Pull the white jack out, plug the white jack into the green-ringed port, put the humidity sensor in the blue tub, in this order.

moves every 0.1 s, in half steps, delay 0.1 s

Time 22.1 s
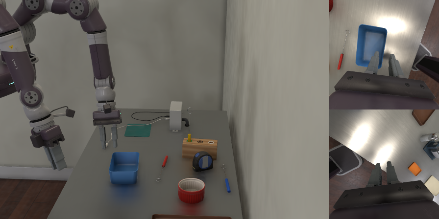C521 R423660547527596492568476431018e379541558 L452675612508594467400508500030e431553636

hold
hold
L496496500
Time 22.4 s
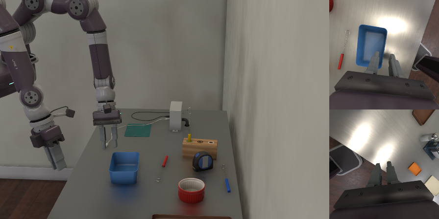C521 R423661547527596492568476431018e379541558 L452675611508594467400509500030e431553636

hold
hold
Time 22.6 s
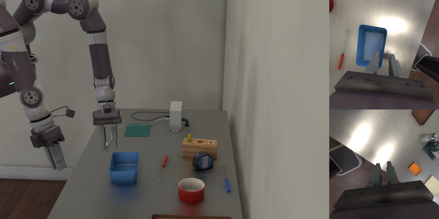C521 R423661547527596492568476431018e379541558 L452674611508594467400509500030e431553636

hold
L500516494
L501536487
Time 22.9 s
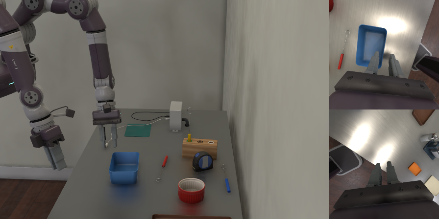C521 R423660547527596492568476431018e379541558 L452674611508594467400509500030e431553636

L501556481
L505566478501498498500
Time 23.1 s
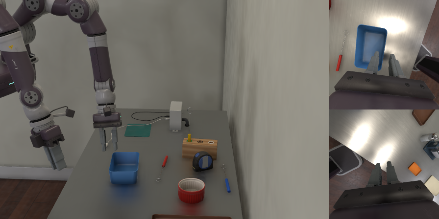C521 R423660547527596492568476431018e379541558 L453678610508594467400508500030e432557634

L504562480
L503546486
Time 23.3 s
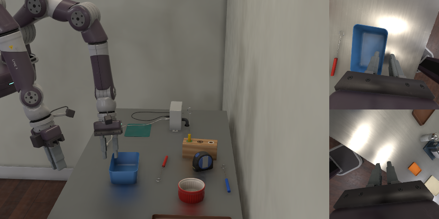C521 R423661547527596492568476431018e379541558 L453685608508594468400508500030e433564632

L501522492
hold
